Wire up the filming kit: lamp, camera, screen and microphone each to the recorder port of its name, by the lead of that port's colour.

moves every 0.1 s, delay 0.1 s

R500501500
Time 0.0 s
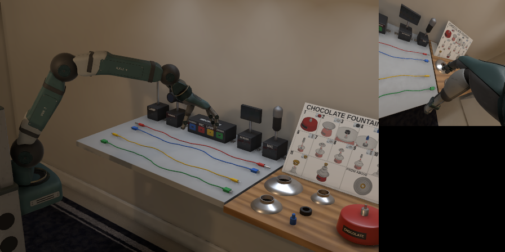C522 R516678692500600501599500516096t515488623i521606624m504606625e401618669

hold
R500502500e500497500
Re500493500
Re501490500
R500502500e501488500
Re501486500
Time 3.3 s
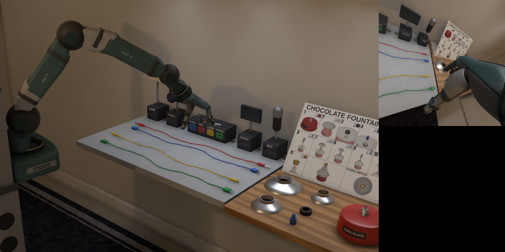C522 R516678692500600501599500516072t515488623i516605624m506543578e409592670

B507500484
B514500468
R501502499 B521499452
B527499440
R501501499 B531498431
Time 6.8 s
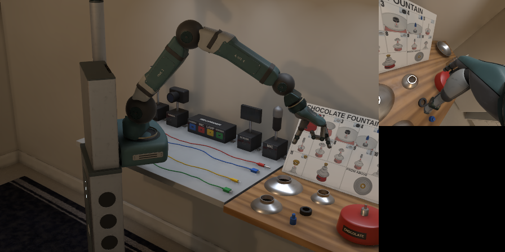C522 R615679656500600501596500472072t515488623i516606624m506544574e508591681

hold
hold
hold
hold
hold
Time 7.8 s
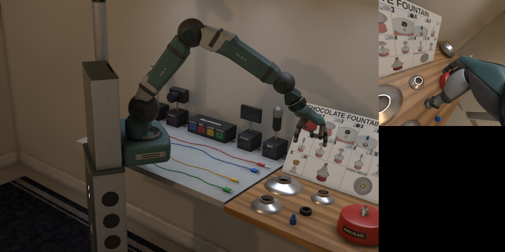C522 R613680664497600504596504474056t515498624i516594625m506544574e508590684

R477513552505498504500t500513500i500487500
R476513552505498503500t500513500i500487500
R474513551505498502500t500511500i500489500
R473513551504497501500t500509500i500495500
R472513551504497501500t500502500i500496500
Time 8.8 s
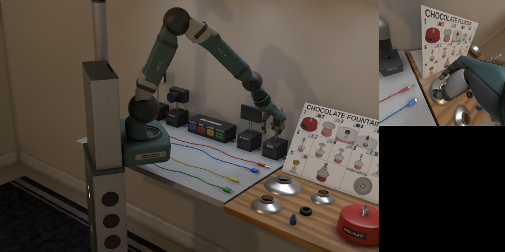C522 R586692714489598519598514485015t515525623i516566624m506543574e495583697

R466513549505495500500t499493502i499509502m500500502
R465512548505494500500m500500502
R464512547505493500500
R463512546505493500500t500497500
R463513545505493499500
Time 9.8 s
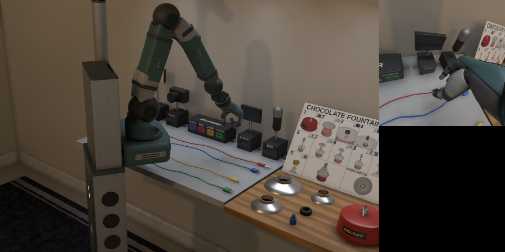C522 R549704758484594530599513511019t515523624i515571626m506543575e486582707

R456512541506491500500
R455513540506491500500
R454513539507490501500
R454513538507490501500
R453513537507490501500
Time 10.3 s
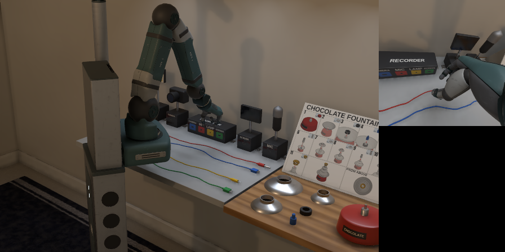C522 R527709777479591537595511528019t515523624i515571626m506543575e484583716

R452513535508491502500
R451513535508491502500
R451513534508491502500
R451514533509491502500
R450514531509491503500
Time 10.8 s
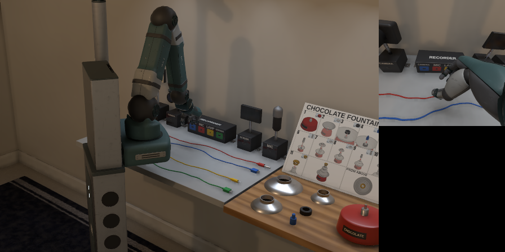C522 R503715794470585543589509545019t515523624i515571626m506543575e482588730

R449514530510491504500
R449514529510492504500
R449515529511492505500
R449516528511492505500
R449516526512492506500
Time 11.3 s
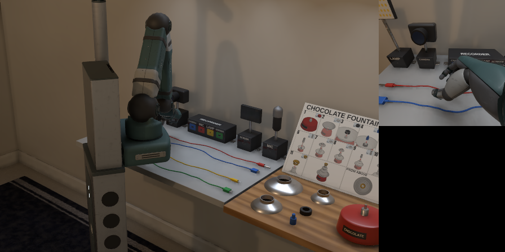C522 R478721809458575551581506558019t515523624i515571626m506543575e475597747

R450516523513492506500
R454515521514493506500
R464512516512495505500
R475508510509496504500
R487504505
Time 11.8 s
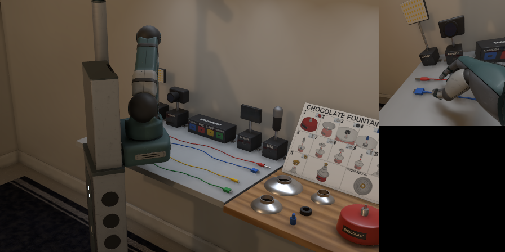C522 R455728820445559559573500569019t515523624i515571626m506543575e464613763

R495502502
hold
hold
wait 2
R500502500
hold
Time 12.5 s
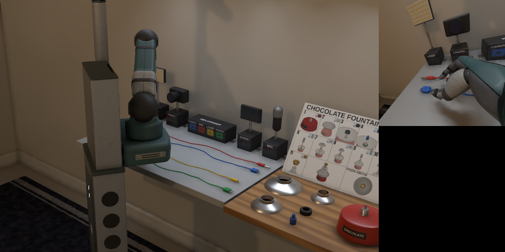C522 R451728821442555560571498570019t515523624i515571626m506543575e462616765

hold
hold
R495503505500499500500
R489505511499497499500
R484508516498496498500
R483509517498495498500
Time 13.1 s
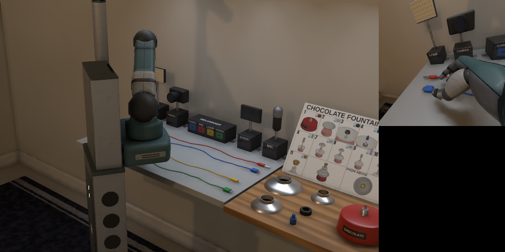C522 R448730824441556558570498572019t515523624i515571626m506543575e461617765

R485511514498496498500
R489512510499497499500
R492512507
R495511505500499500500
R497507502
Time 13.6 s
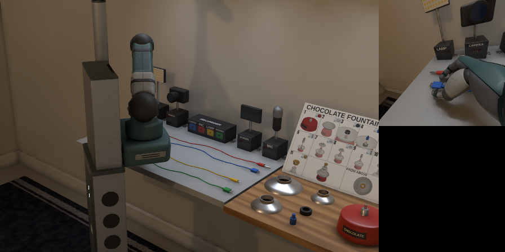C522 R442735830439558554566498575019t515523624i515571626m506543575e458621767

hold
R500502500
hold
Rt499505500i500495500
hold
Rt499505500i500494500
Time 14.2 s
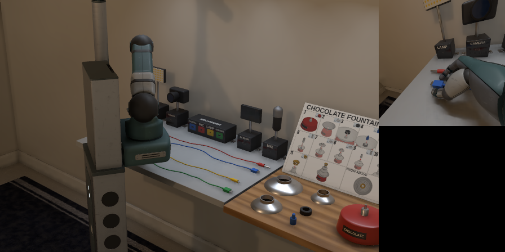C522 R441736830439558554565498576016t516525624i515569626m506543575e457622768

Rt499504500i500494500
Rt499504500i500494500
Rt499504500i501494500
Rt499505500
Rt499504498i500495498m500500499
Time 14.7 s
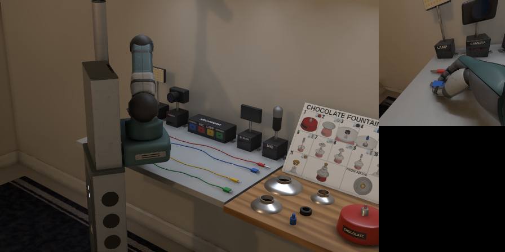C522 R441736830439558554565498576008t516529625i516561626m506543575e457622768

Rt499508497i501491496m500500497
Rt500510497i502489496
Rt499507498i501495498m500500497
Rt499506499i500496499m500500497
Rm500500497
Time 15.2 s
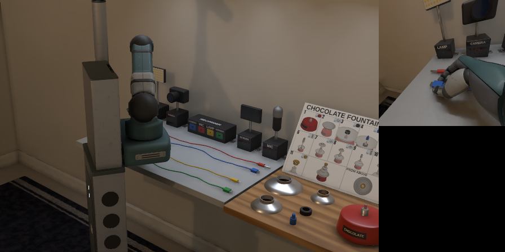C522 R441736831439558554565498576008t516529624i516560625m506544571e457622768

Rm500500497
Rm500500497
R500500500i501494498m500500497
R500492500t500507498i501493498m500500497
R503483500
R514476499500503500500m500501498
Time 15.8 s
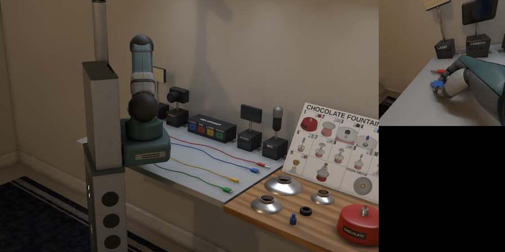C522 R441735831439559554565499576008t516530624i516560625m507544566e457621768

R527475497500505500500
R539478495499508500500
R548483492499510500500
R552487488499511500500
R554489486500512500500
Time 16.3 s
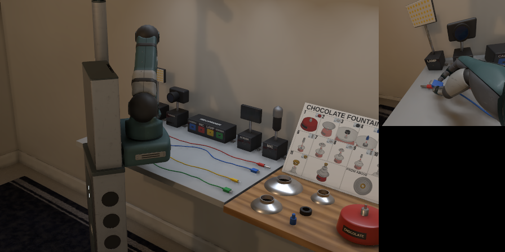C522 R456723829445559559573499568008t516530624i516561625m507545564e465610760

R553491484500512500500t501509498i501492498m500500499
R553492482500512500500t501510497i501490497
R553494480499512500500t501512497i502488497
R553494479499513500500t501513496i502487496
R552495477499513500500t502515496i503485495
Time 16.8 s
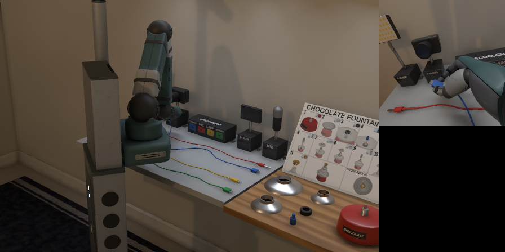C522 R483718821459559569586500551007t516530624i515560625m507545563e478604754

R551495476499513500500
R551496475500513500500
R551497474500513500500t501515495
R550498472499513500500
R549498470499513500500
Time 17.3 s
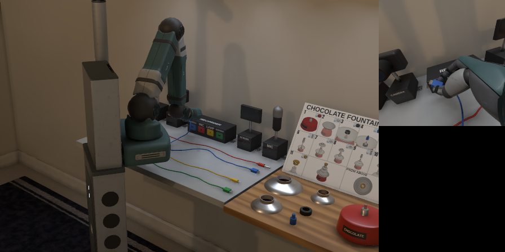C522 R509715810475560576595500531007t516531624i517560626m507545563e490601746

R548498469499513500500
R547498468500513500500
R547499466500514500500
R546500465500514500500
R545500464499513500500
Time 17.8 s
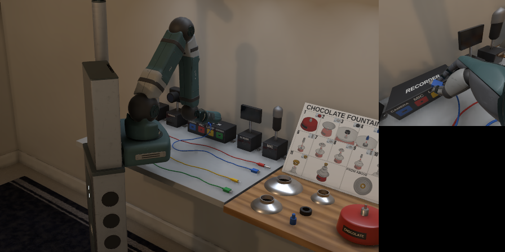C522 R534714794493561579600501508007t516531624i517560626m507545563e500599737

R544500463499513500500
R543501462499513500500
R542502461500513500500
R541502460500513500500t502515495
R540502458499513500500
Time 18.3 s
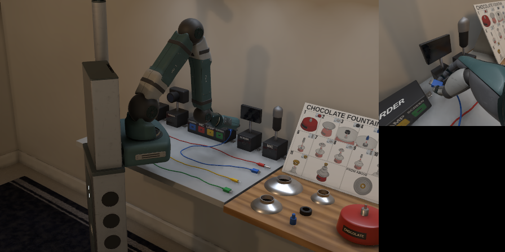C522 R556714777511561578599502485007t516531624i517560626m507545563e508598728

R538504456499513501500
R537505455500513501500
R535506455500513500500
R533507454499512500500
R530509454499512500500
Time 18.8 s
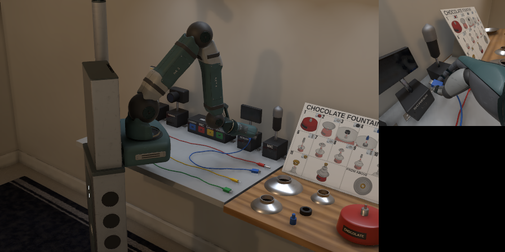C522 R575715755528562574593503463007t517531624i517560626m507545563e517600718

R525511457500511500500
R518511465500509500500
R512508476500506500500
R505505487t502510497i500489496
R502503494t502506499i500493498
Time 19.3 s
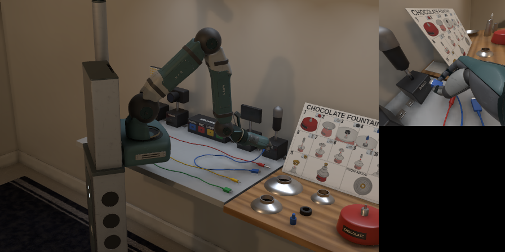C522 R587719737539562568585503448007t517531624i517560626m507545563e524604710

hold
hold
Rt500507498 B500500501
B497500505
B493500513
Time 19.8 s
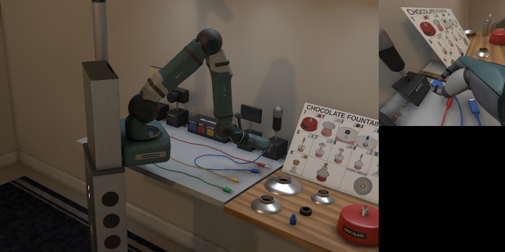C522 R588720736540562567585503447008t518530624i516561626m507545563e524604709

R499500500500500500500 B488500524
R499500501 B483499534
B478499544
B473499552
R499500500 B469498559
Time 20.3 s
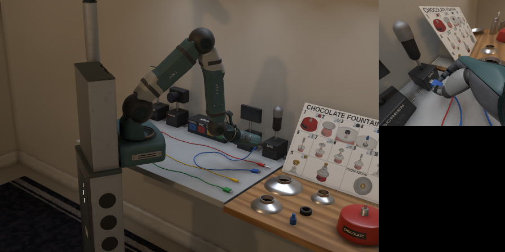C522 R576720746533562571590503456008t518530624i516561626m507545563e516604714

B466498566
Rt499507499 B463498572
B460497576
R500501500 B458497582
B457497585
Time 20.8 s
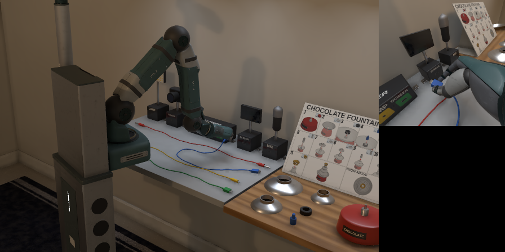C522 R543720767515562577598503478008t517530625i516561626m507545563e492604721

R499501500 B456496585
B456496587
R499501500500500500500 B457496584
B458497580
B459497578
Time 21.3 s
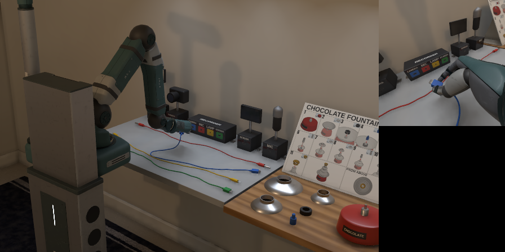C522 R494720782491562578600503509008t517530625i516561626m507545563e460604722

B461497574
B464497570
R501501500 B468498562
B472498553
B477498545
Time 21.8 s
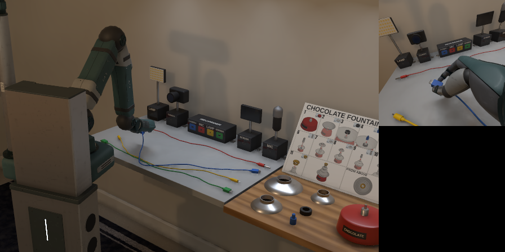C522 R452720781472562573594503534008t517530625i516561626m507545563e433604715

B481499537
B486499528
R501502500 B491499519
B496499510
R501502500
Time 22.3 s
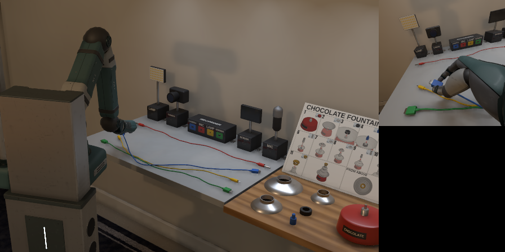C522 R433720777463562569589503545008t517530625i516561626m507545563e422604709

R501501501
hold
hold
hold
hold
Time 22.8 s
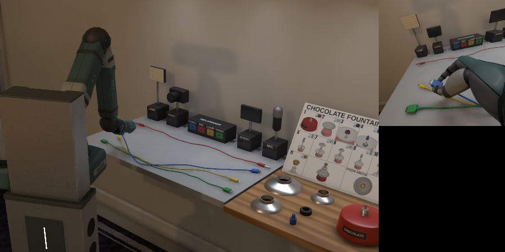C522 R432720777463562569589503546008t517530625i516561626m507545563e422604709

hold
R509501495499502500500t499507498 B500500500
R519501488498504500500
R531501480496507500500
R539501474495510501500
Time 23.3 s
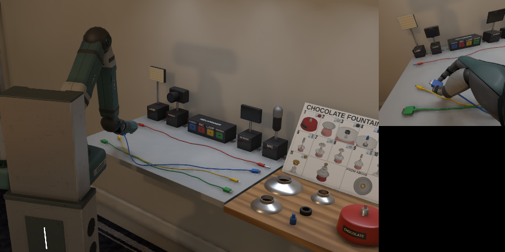C522 R435720775465563569590503543008t516530625i516561626m507545563e423603708

R544501469495512501500
R546501466495512501500t500509497i501491497
R546501464494512501500t501510497i502490497
R545500463494512501500t501512497i502488496
R543500460494513501500t501513496i502487495
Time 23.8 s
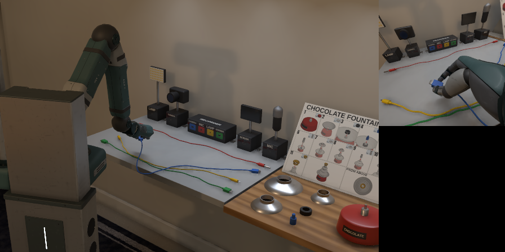C522 R457720760477569569597508524007t516530624i516560626m507545563e433599699

R542500459495513502500t501515496i502485495
R540501457495513502500t501515495
R539501456494513502500
R538501454494513503500
R537501453495513503500
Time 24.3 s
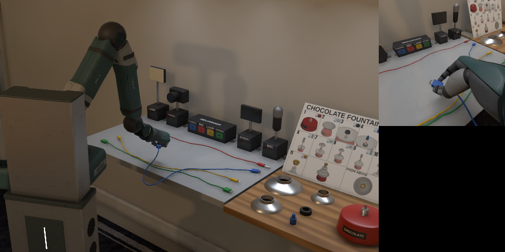C522 R478720740489574566599513502007t516531624i515560626m507545563e440595687

R534501452495513503500
R533501450495514503500
R531501448496514504500
R529501448496514504500
R528501447496513504500
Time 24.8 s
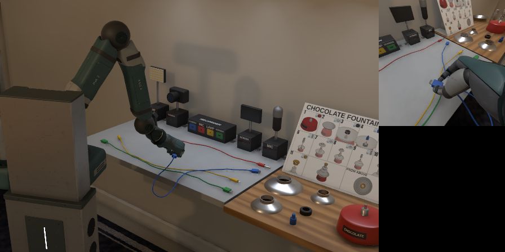C522 R495720716500579561596518477007t516531624i515560626m507545563e445592675

R526501446496513504500
R524501445496513505500
R522500444496514505500
R519500445497513505500
R516501448497512505500
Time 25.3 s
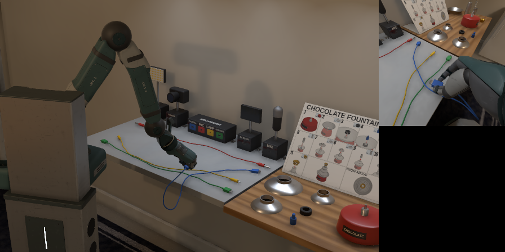C522 R507720690506583555586524455007t516531624i515560626m507545563e447590663

R512501458498509504500
R508501470499507503500
R504501484
R502501493t501510497i502489496
R501502497499500500500t501506499i501493498
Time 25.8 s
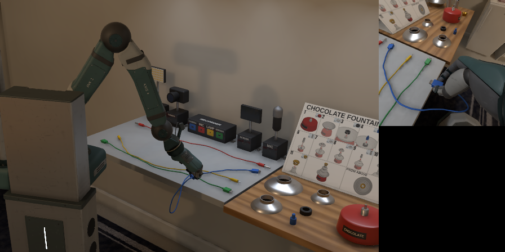C522 R512720672509585552577527442007t516531624i515560626m507545563e448590655

hold
R500501501
R500501510500498500500
R501501520500495500500
R502501533500491500500
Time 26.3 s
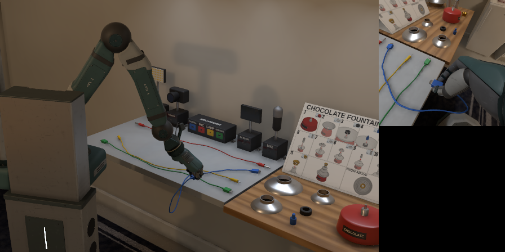C522 R513720673508585552577527443008t516530624i515561626m507545563e448590656

R502501544500489500500
R502500552500487500500t500508498i501492498
R502500555500487500500t501509497i502490497
R502500556500488499500t501511497i502489496
R502501556501488500500t501512497i502487496
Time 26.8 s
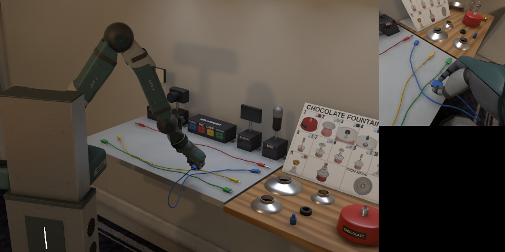C522 R513720694498585552587527458008t516530624i516561626m507545563e449592664

R502500554500489500500t501514496i502486495
R501501550500490500500t501516495i502485495
R501500539501493499500
R500501527501495500500
R500500514
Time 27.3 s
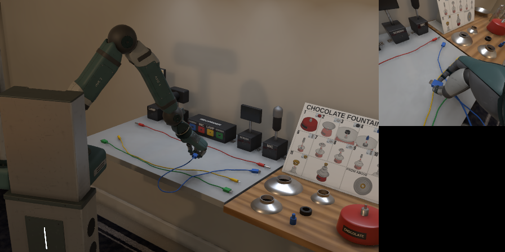C522 R514720719489585551593527474007t517531624i515560625m507545563e450595674

R499501505500499500500t501510497i502489496
Rt500506499i501493498
hold
hold
Rt500507498
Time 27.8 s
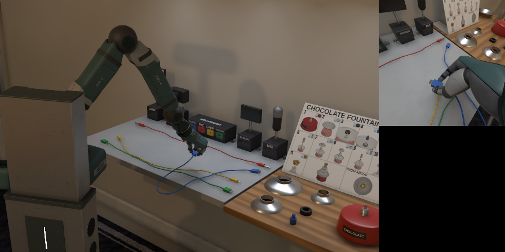C522 R514719723488585551593527477008t517530625i515560625m507545563e450596676

hold
hold
hold
hold
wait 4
B502500502
